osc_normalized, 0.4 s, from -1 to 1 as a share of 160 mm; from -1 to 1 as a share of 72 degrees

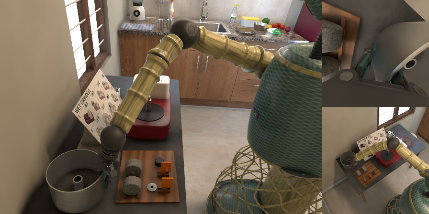R 836 222 57, 23 2 -97, 97 9 23, 12. Base. Camera 651 792 803, -4 -83 -56, -100 1 5

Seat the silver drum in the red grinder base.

[-0.002, -0.001, 0.115, 0.000, 0.000, 0.000, 1.00, 0.000, 0.000, 0.000]
